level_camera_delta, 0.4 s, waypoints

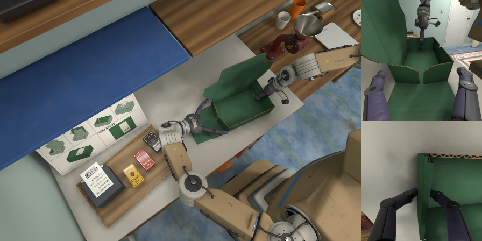R 376 999 521, -18 98 6, -89 -14 -43, 14, tips 0 -15 144, 0 16 145. L 156 965 414, 88 24 41, 42 0 -91, 126, tips 0 82 142, 0 -84 142. Base. Camera 1874, 0 93 38, 100 0 0

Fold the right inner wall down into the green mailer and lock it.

R502500501500500500486t500505499i500492497 L501501501500500500500t500500500i500500500 B500500500
